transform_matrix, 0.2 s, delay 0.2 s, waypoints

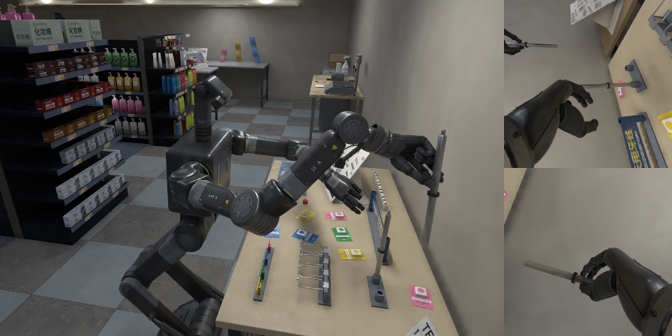R 680 -389 497, 70 -52 -50, 60 80 1, 10, tips 15 32 124, 25 57 126, 6 57 125, -10 43 56, -22 41 51. L 573 -66 237, 74 14 -66, -31 94 -15, 34, tips 15 -22 124, 24 -71 125, 6 -71 125, -10 -40 66, -21 -39 60. Base. Camera 410 -1146 827, -17 90 -40, 98 19 1
right matrix: -0.393 0.600 0.697 0.680 0.302 0.800 -0.519 -0.389 -0.868 0.006 -0.496 0.497; gripper: 0.010; thumb: 0.015 0.032 0.124; index: 0.025 0.057 0.126; middle: 0.006 0.057 0.125; ring: -0.010 0.043 0.056; little: -0.022 0.041 0.051
left matrix: -0.597 -0.314 0.738 0.573 -0.316 0.938 0.144 -0.066 -0.738 -0.147 -0.659 0.237; gripper: 0.034; thumb: 0.015 -0.022 0.124; index: 0.024 -0.071 0.125; middle: 0.006 -0.071 0.125; ring: -0.010 -0.040 0.066; little: -0.021 -0.039 0.060
base: 0.000 0.000 0.000

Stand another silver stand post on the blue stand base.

right matrix: -0.404 0.600 0.690 0.686 0.301 0.800 -0.519 -0.388 -0.864 -0.002 -0.504 0.495; gripper: 0.000; thumb: 0.016 0.048 0.119; index: 0.022 0.048 0.123; middle: 0.006 0.050 0.122; little: -0.021 0.040 0.052
left matrix: -0.599 -0.316 0.735 0.577 -0.317 0.937 0.144 -0.065 -0.735 -0.147 -0.662 0.235; ring: -0.011 -0.040 0.067
